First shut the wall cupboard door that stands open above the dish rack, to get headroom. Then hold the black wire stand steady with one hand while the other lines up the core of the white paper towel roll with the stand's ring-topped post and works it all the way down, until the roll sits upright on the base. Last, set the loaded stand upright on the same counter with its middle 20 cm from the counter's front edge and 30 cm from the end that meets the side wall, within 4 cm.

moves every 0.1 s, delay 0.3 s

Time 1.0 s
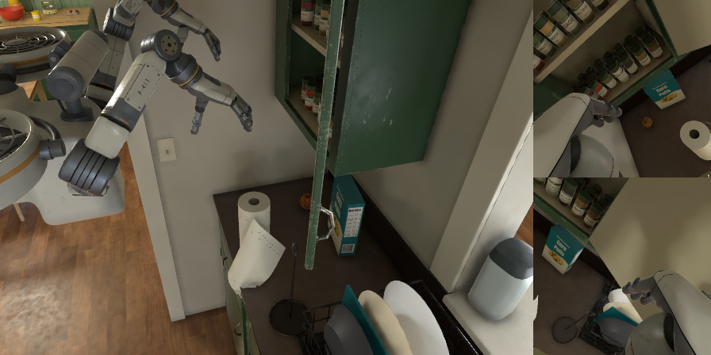C537 R476606443499600500596500528096t515488623i521606624m504606625r487607622l472604602e424595386 L452594519499600500404500471096t515512623i521394624m504394625r487393622l472396602e389581555

hold
R500502500 L500502500
R500507500e500507500 L500507500e500507500
R500514500e500515500 L500514500e500515499
R500520500e500520500 L500520500e500520500
R500525500e500522498 L500525500e500522502
R500525500e500523498 L500525500e500522502
R500522500e500521500 L500521500e500521500
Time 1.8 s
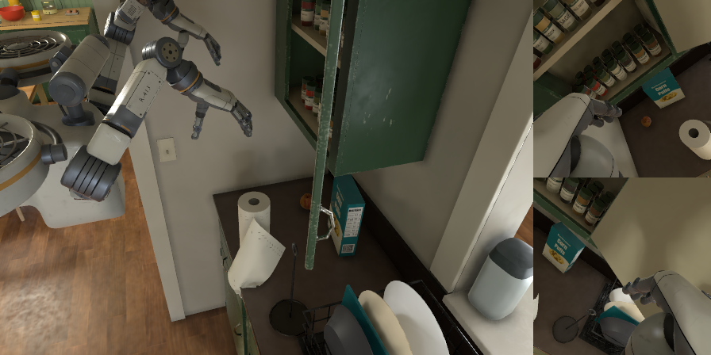C537 R476611443499600500596500528096t515488623i521606624m504606625r487607622l472604602e424598386 L452599519499600500404500471096t515512623i521394624m504394625r487393622l472396602e389584555

R500522500e500521500 L500521500e500521500
R500521500e500521500 L500521500e500521500
R500521500e500521500 L500521500e500521500
R500519500e500520501 L500520500e500520500
R500520500e500520500 L500520500e500520500
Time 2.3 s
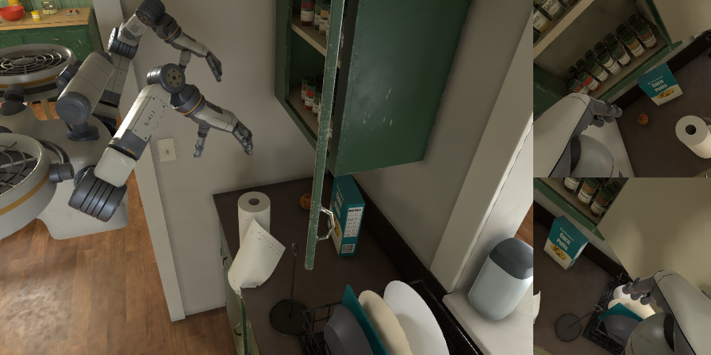C537 R476625443499600500596500528096t515488623i521606624m504606625r487607622l472604602e424612385 L452613519500600500404500471096t515512623i521394624m504394625r487393622l472396602e389598556

R500520500e500520500 L500520500e500520500
R500520500e500520500 L500520500e500520500
R500520500e500520500 L500520500e500520500
R500517500e500519501 L500517500e500519498
R500511500e500515503 L500511500e500516496
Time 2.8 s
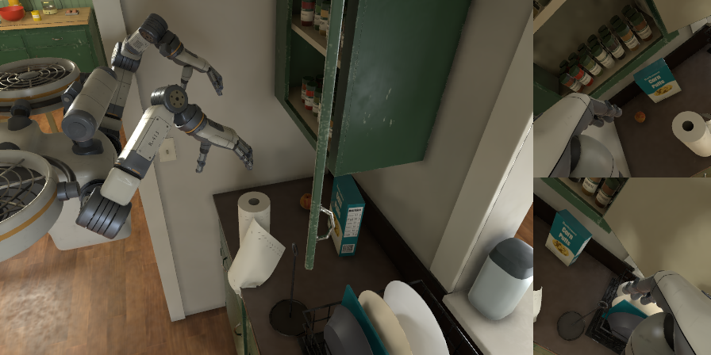C537 R476635443499600500596500528096t515488623i521606624m504606625r487607622l472604602e424621385 L452623519499600500404500471096t515512623i521394624m504394625r487393622l472396602e389607556

hold
hold
hold
hold
hold
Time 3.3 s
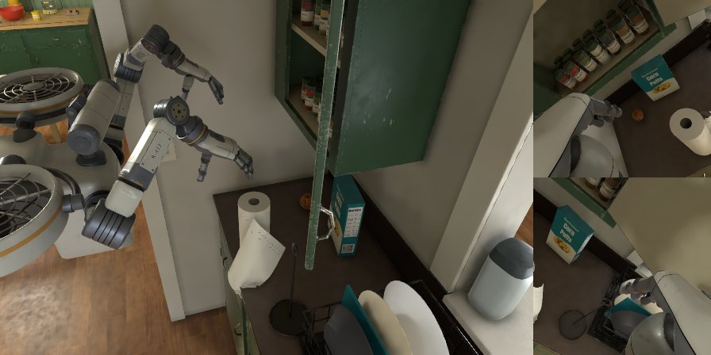C537 R476641443499600500596500528096t515488623i521606624m504606625r487607622l472604602e424629386 L452628519499600501404500471096t515512623i521394624m504394625r487393622l472396602e389615555

Lt500502500i500497499m500499500
Lt500509496i500490495m500494497r500497499l500499499
Lt500516491i500483489m500487492r500492495l499494496
Lt503520487i500480485m500480486r500482488l498487490
Lt500516488m500486489r500480486l498484486
Lt501509492i500491492m500491493r500486489l498485485
Lt498504496m500494495r500493494
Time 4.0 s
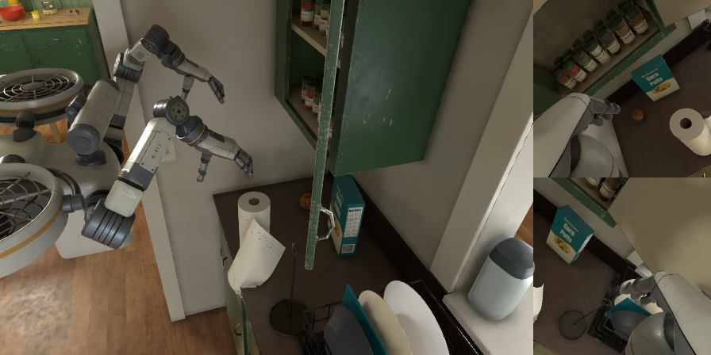C537 R476641443499600500596500528096t515488623i521606624m504606625r487607622l472604602e424629386 L452629519499600500404500471096t515520619i521386621m504388622r487390620l472395602e389615555

Lr500497497l499494493
Lt497500499l499497496
R502502495503500500500 L505505497499501498500t500500499i500500499
R504505488507501499500 L514511494497503496500
R506509479511502498500 L525519490494504493500
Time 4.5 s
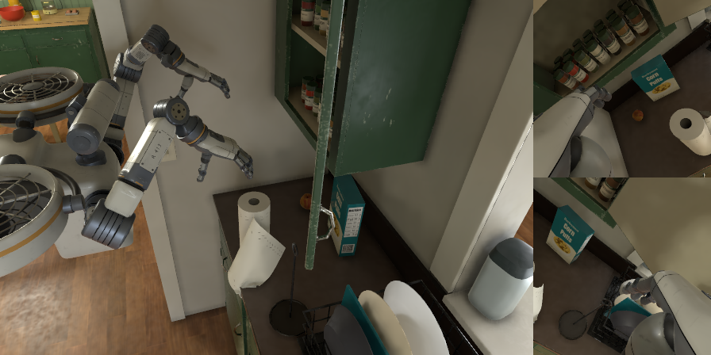C537 R476641443499600500596500528096t515488623i521606624m504606625r487607622l472604602e424629386 L452629519499600500404500471096t515536607i521370608m504370609r487370605l470377586e389615555

R508512473514503497500 L533525487491504490500
R509513470517503497500 L538529486490504488500
R508513470517504497500 L541529487489504488500
R508512469517505497500 L542529487488503488500e514518512
R509511469517505497500 L542529488487503488500e515519510
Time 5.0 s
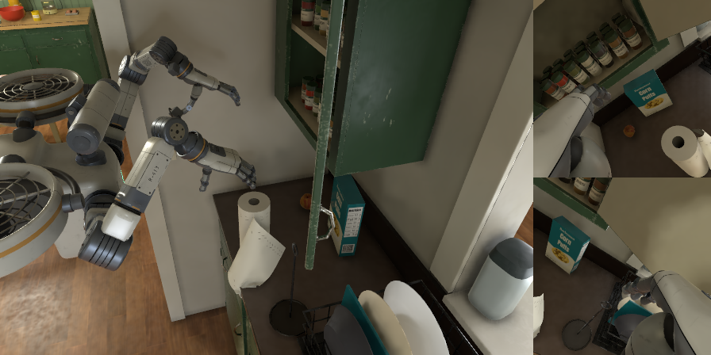C537 R479645434503598518597492524096t515488623i521606624m504606625r487607622l472604602e421644375 L464638514511599490403509476096t515536606i521371607m504369608r487369605l470377586e394621560

R509511469516506498500 L541529488486503488500e516521509
R509509468516507498500 L541529489486504488500
R509508468517507498500 L538530489486504489500
R509507469516507499500 L535530489486504490500
R509506469516507499500 L532529489486505490500
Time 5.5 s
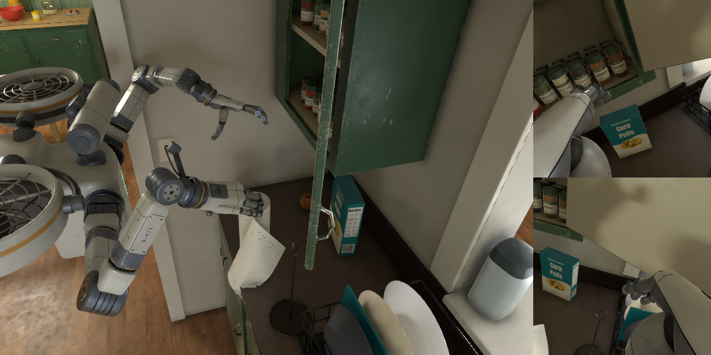C537 R484651418511587548598482510096t515488623i521606624m504606625r487607622l472604602e418667368 L487653506530589467405525479096t515536606i521371607m504369608r487369605l470377586e403632565

R509504469516507498500 L529527491486506491500
R509503470516508498500 L524525493486505491500
R509503471516508499500 L520524495485505491500
R509503472516507499500e494513501 L517522498485504492500
R510502473516507499500e495513502 L514523503484502493500
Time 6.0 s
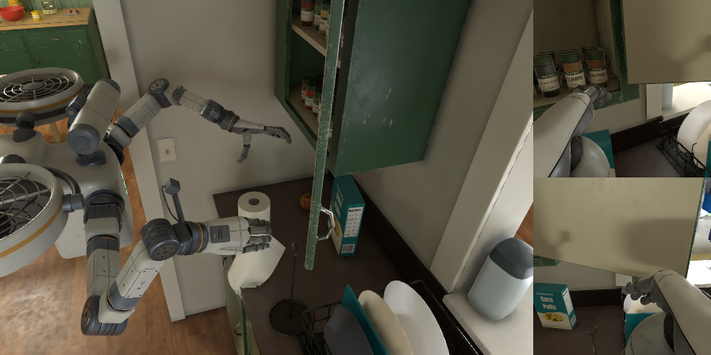C537 R489653402522568570597478491096t515488623i521606624m504606625r487607622l472604602e415682368 L505668499540572443408536481096t515536606i521371607m504369608r487369605l470377586e413649568

R512502475516508499500e498510502 L510523506484501494500
R513502477516508498500 L507526510483499495500
R515504479516507499500 L502529512483498497500
R517504481516507499500 L497532514483496498500
R518503484516507499500 L489532514483495498500
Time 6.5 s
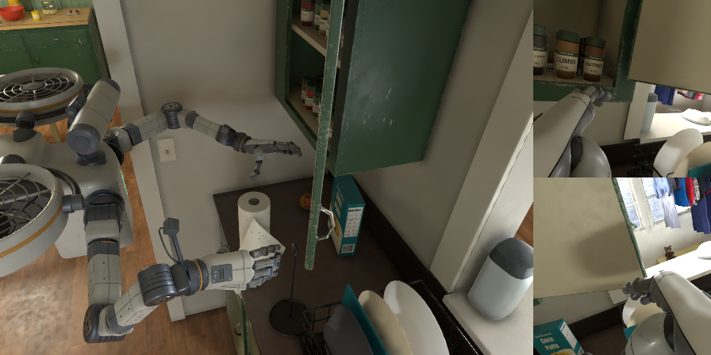C537 R495653388534544583594482471096t515488623i521606624m504606625r487607622l472604602e413689369 L512679499544547424412541475096t515536606i521371607m504369608r487369605l470377586e415676570

R520504487517507499500 L482534515484494499500
R524503490517507499500 L475533518484493500500
R527503493517506499500 L471533521485492500500
R530504501513502497500 L468533525487491501500
R534505511508497494500 L466533527489491503500
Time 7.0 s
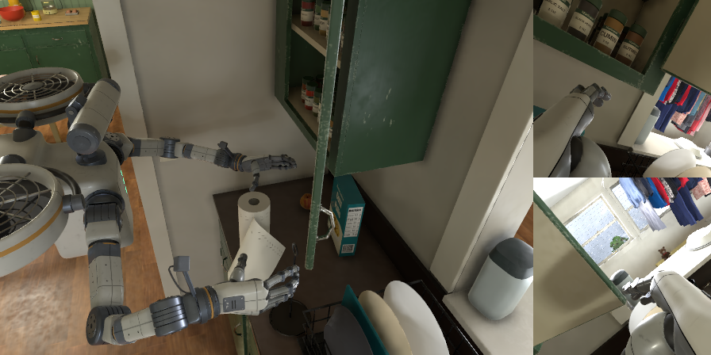C537 R504654380545520587589491456096t515488623i521606624m504606625r487607622l472604602e414692370 L508694505551523417416535458096t515536606i521371607m504369608r487369605l470377586e405703567

R527506516502492492500 L466533527491493505500
R514506519497489491500 L467534525492495506500
R497505517495487490500e512502506 L468535521493498508500
R484504512495487490500 L471537518493500510500
R478504508496489492500 L478531513494502509500
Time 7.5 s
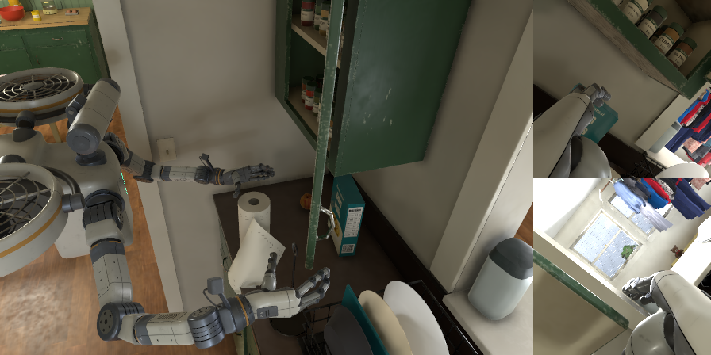C537 R520657382542499591590491458096t515488623i521606624m504606625r487607622l472604602e424691374 L490712520564507424424518438096t515536606i521371607m504369608r487369605l470377586e374725559

R476503506498491495500 L486524509496503507500
R474502506499493496500 L492515506498502504500
R473501507499494496500
R468501509499492495500
R462501511499490494500
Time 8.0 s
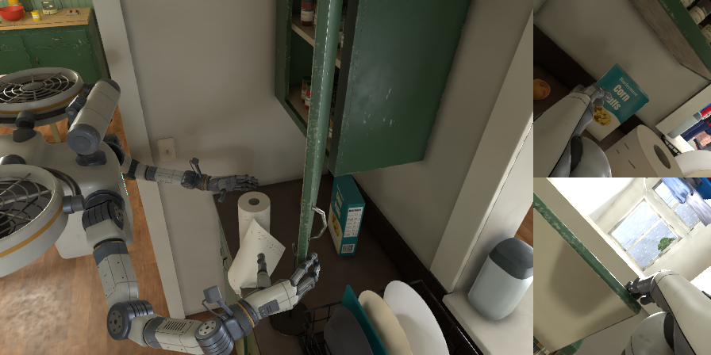C537 R510659388523501597595476478096t515488623i521606624m504606625r487607622l472604602e423696375 L477728528562509422422501437096t515536606i521371607m504369608r487369605l470377586e363722564

R456501516499488493500
R452502521498487493500e484520507
R452503526498487493500e482521508
R455504530497488494500
R460505537496489495500
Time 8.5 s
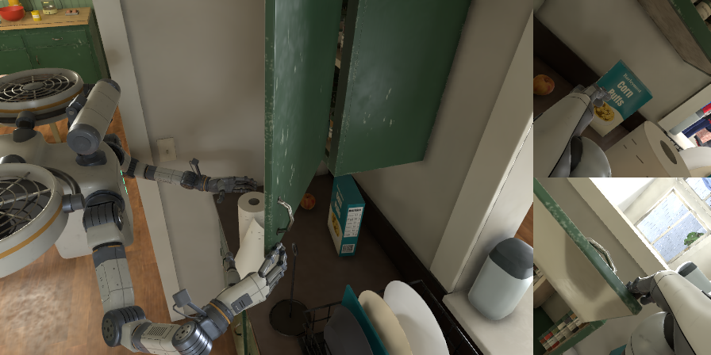C537 R493659394509500600594467492096t515488623i521607624m504606625r487607622l472604602e417704377 L477729528562509422422500438096t515536606i521371607m504369608r487369605l470377586e363722564

R466505543496490496500
R473504548497491497500
R480503551498492498500
R487502554499493498500
R492500555500494497500e500507509
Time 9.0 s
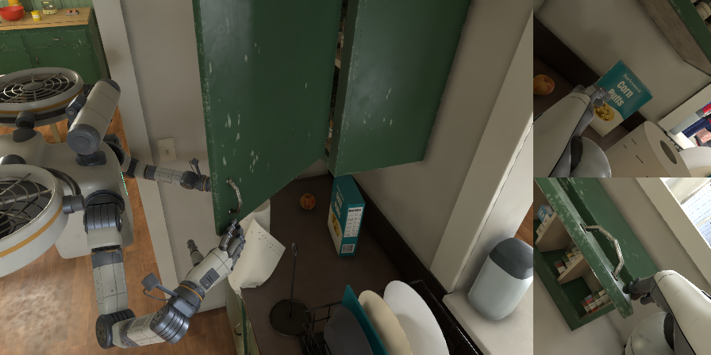C537 R468661414487506599589458514096t515488623i521606624m504606625r487607622l472604602e408717384 L477729528562509422422501438096t515536606i521371607m504369608r487369605l470377586e363722564

R497498555501495498500
R500498556501496499500
R505498556501498499500
R508499555500499498500
R511500555
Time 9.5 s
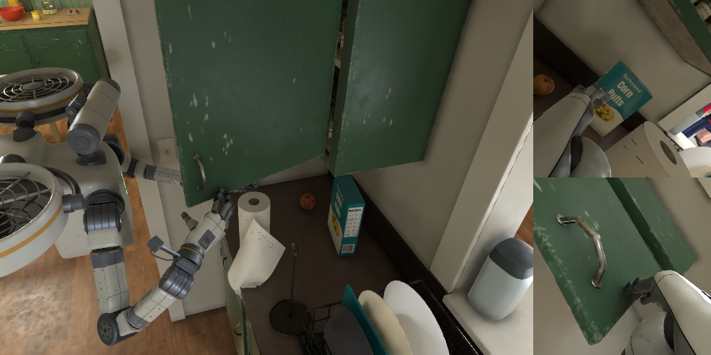C537 R462662444476507597585454525096t515488623i521606624m504606625r487607622l472604602e409721389 L477729528562509422422501438096t515536606i521371607m504369608r487369605l470377586e363721564

R514501555499501499500
R516501554498502500500
R518500554498503500500
R521499552497505500500e541485517
R523498551496506501500e541491531
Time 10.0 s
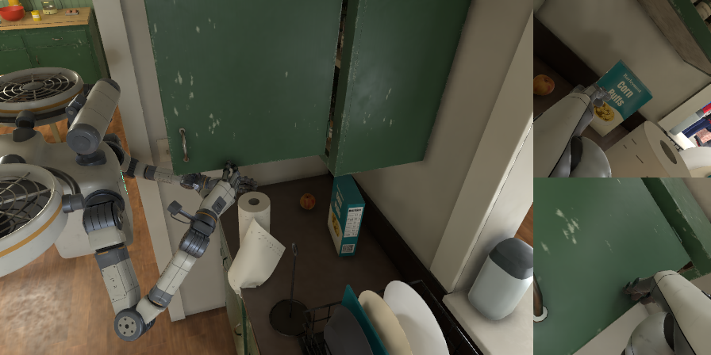C537 R466662474474509596584452527096t515488623i521606624m504606625r487607622l472604602e424716391 L477729528562509422422501438096t515536606i521371607m504369608r487369605l470377586e363721564

R525497550496508501500e536499545
R527497550496510501500e530503556
R530497549496513502500
R532498547496515503500m500502500
R535498544496517503500
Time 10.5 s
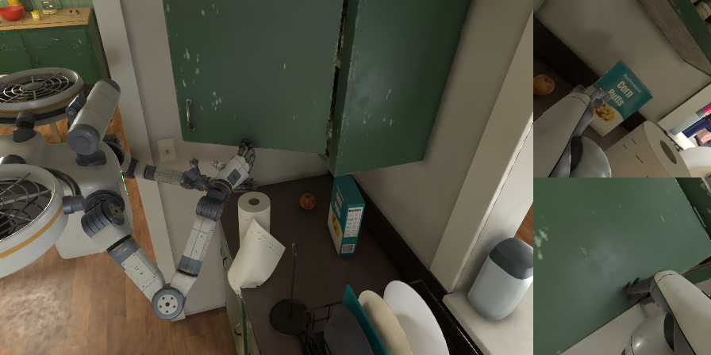C537 R477661502482515597586454523096t515488623i521606624m504605625r487607622l472604602e443713410 L477729528562509422422501438096t515536606i521371607m504369608r487369605l470377586e363722564

R537499541496517502500e510490551
R535499536497515502500m500502500e512482535
R534500529497514501500e512479524
R530499522498511501500e510480518
R526500516499509501500m500499500e508482513
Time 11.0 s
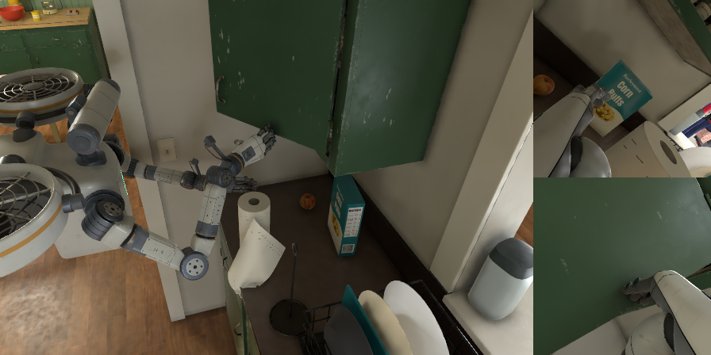C537 R493661524505521598590458505096t515488623i521606624m504605626r488606622l472604602e449711434 L477729528562509422422501438096t515536606i521371607m504369608r487369605l470377586e363722564

R523500512499507500500e507484510
R521501510499506500500e505487509
R518501508499505500500
R514500506499504500500
R512500504
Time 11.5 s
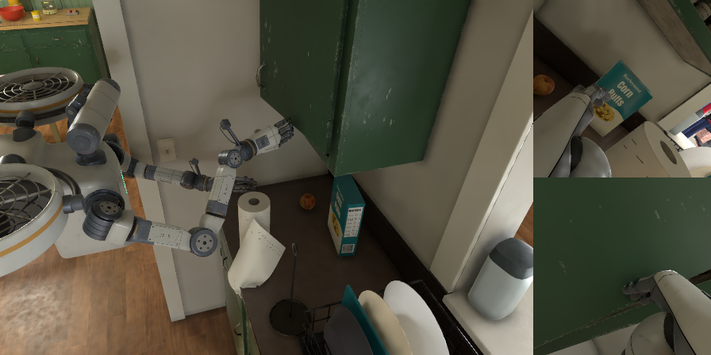C537 R510661536523525594590458489096t515488623i521606624m504606626r488607622l472604602e455700445 L477729528562509422422501438096t515536606i521371607m504369608r487369605l470377586e363722564

R511500504499502500500
R508501503
R503500502500501500500
R501500500
hold
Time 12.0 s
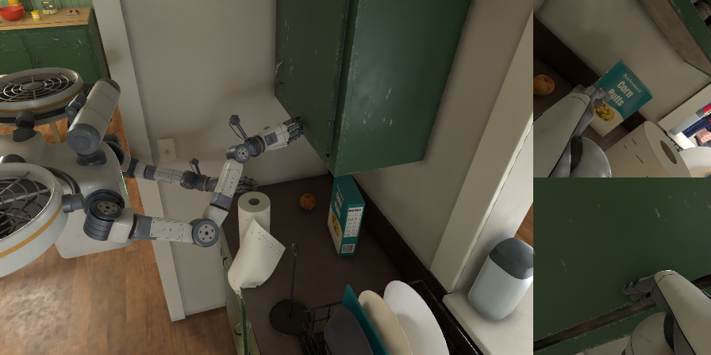C537 R517661539528527592590458485096t515488623i521606624m504606626r488607622l472604602e456697448 L477729528562509422422501438096t515536606i521371607m504369608r487369605l470377586e363721564

hold
hold
Rr500501500
R501500500
Rr500502499
R501500500
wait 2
R499508492497499502500r499503500 Lt500499501i500500501r500503503l501500500
R498517484493498503500 Lt500495504i500503502m500502501
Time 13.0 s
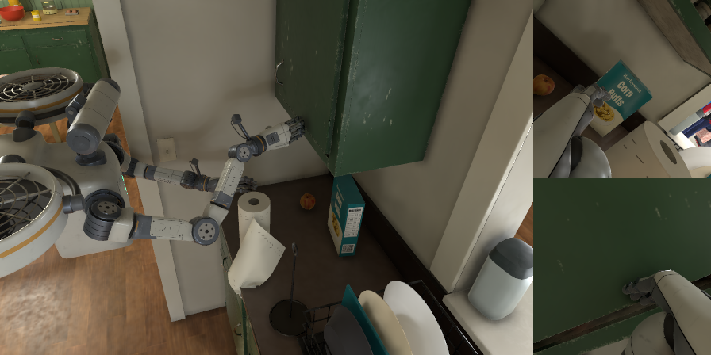C537 R518661539529527592589458484096t515488623i521606624m504606626r488606622l472604602e456696449 L477729528562509422422501438096t515536606i521371607m504369608r487369605l470377586e363721564

R496526475489497505500r500501500 Lt500497503i500503503m500503503
R494532470486496506500r500499500 Lt500495504i500503502m500503501l500499499
R493534468484495507500r500498500 Lt500501500i500501501m500502502
R494535466484495507500e502496460 Lt500496503i500502501m500502501
R494535465484495507500e500495460 Lt500502498i500499499m500499499
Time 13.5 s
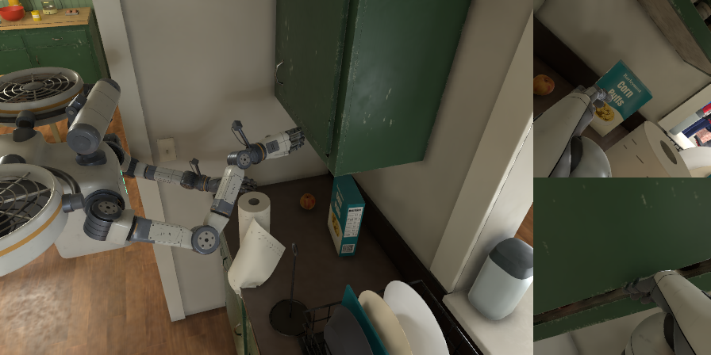C537 R516672529523542588593463493096t515488623i521606624m504606626r487608621l472604602e457698437 L477729528562509422422501438096t515533610i521373609m504372610r487372607l470378587e363721564

R494536465484495507500e498495464 Lt500501499i500499500m500499500
R494536466484495507500 Li500499500m500499500
R494536466484495507500
R493537466484495507500
R493539466484495507500
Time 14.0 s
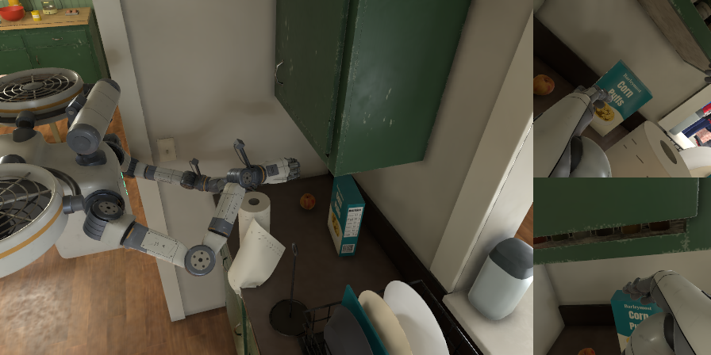C537 R512692509509568573597476510096t515488623i521606624m504606626r487607621l472604602e456696418 L477729528562509422422501438096t515533609i521373609m504372610r487372608l470377586e363721564

R493540467485495507500
R492541468485495507500 L501500498
R492541470485494507500 L505500489
R492542470485494507500 L509501480
R492541469486495507500 L512501478
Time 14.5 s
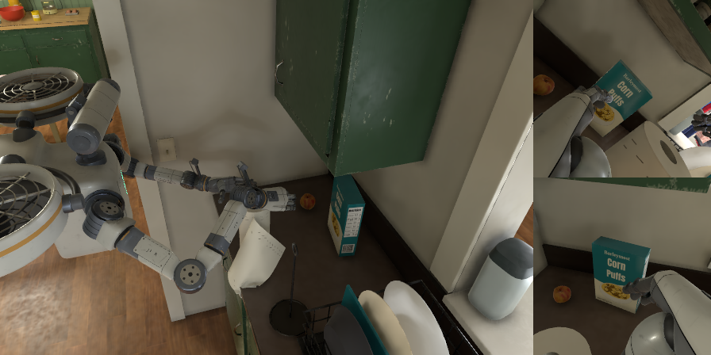C537 R508711492495584554597492522096t515488623i521606624m504606626r487607621l472604602e453696407 L477729528562509422422501438096t515533609i521373610m504372611r487372608l470377586e363721564

R491543470486495507500 L512501480500500501500
R492542472486495506500 L512502483
R491544472486495507500e496500494 L512502485
R491543472486495507500 L513502485
R490543471486495506500 L513502484
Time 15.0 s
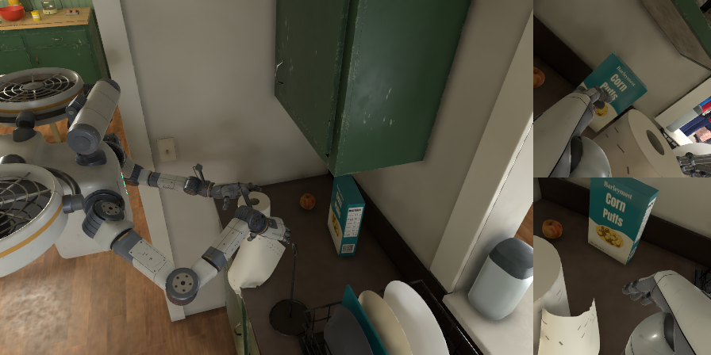C537 R502737473477594526594514532096t515488623i521606624m504606626r487607621l472604602e448697399 L483729517562509422422500438096t515533609i521373610m504372611r487372608l470377586e369727557

R490543472486495506500 L512502485e513506489
R489545472486495506500 L510501486e512505490
R490542474488495506500 L506501492e507503494
R490540475488495506500 Le502501498
R492531480490496504500 L500500500
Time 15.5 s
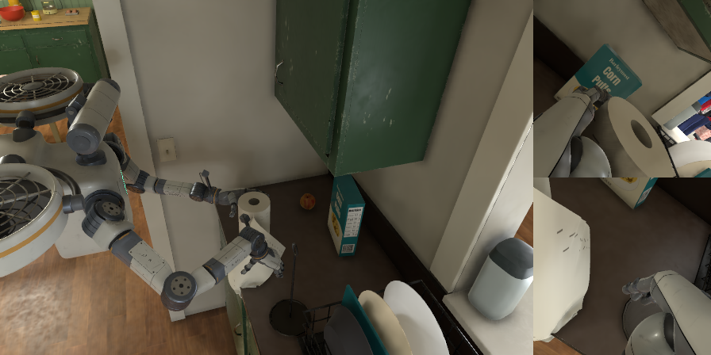C537 R496760456464593499587534535096t515488623i521606624m504606626r487607621l472604602e447700398 L489730509562509422422500438096t515533609i521373610m504372611r487372608l470377586e376730550

R494522486493498503500
R497510493497499501500
hold
hold
hold
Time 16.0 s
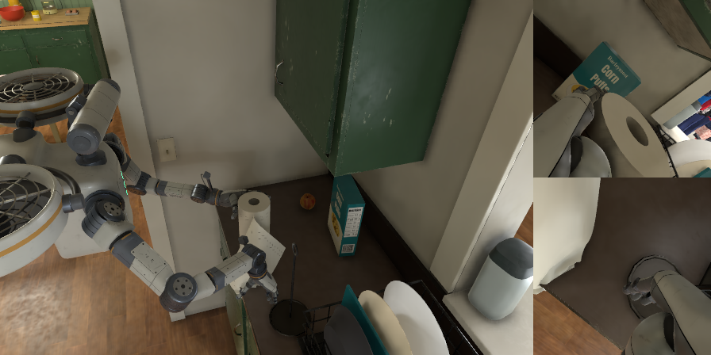C537 R491775446458589483582545534096t515488623i521606624m504606626r487607621l472604602e446703400 L490730508562509422422500438096t515533609i521373610m504372611r487372608l470377586e377731550

hold
hold
hold
R500500501
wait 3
Rt505503501i500502499m500501500
Rt533524502i501509496m500509499r500503499
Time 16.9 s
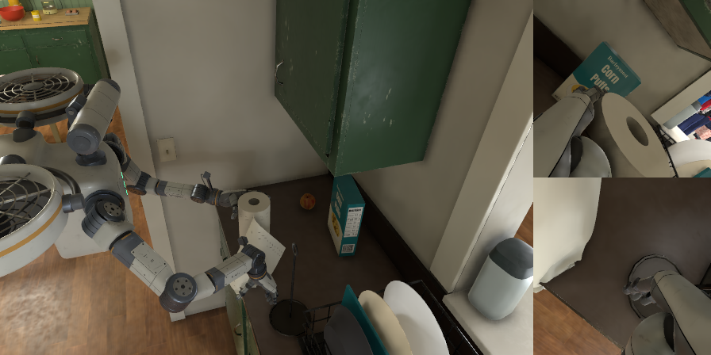C537 R491775446458589483582545534096t515488623i521606624m504606626r487607621l472604602e446703400 L490730509562509422422500438096t515533609i521373610m504372611r487372608l470377586e377731550

Rt557554489i503526485m500519495r499513495l498504497
Rt553580469i505535476m500532487r497527487l494507495
Rt516588453i505529477m500536480r496528484l491513489
Rt487566462i503516484m500523485r496524482l490516486
Ri501505494m500511491r498513488l494511489
Ri500501499m500505495r499505494
